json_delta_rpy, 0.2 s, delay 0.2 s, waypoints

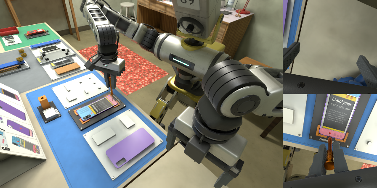R 350 -162 100, 0 0 -100, 36 -93 0, 13. L 450 250 177, 0 0 -100, 0 100 0, 110. Base. Camera 661 275 523, -56 -49 -66, -68 73 4

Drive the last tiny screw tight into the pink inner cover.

{"right": {"position": {"x": 1.1, "y": -1.5, "z": 0.0}, "rotation": {"roll": 0.0, "pitch": 0.0, "yaw": 27.0}, "grip": 0.00}, "left": {"position": {"x": 0.5, "y": -0.3, "z": -0.9}}, "base": {"forward": -0.3, "left": 0.0, "turn_left": 0.0}}
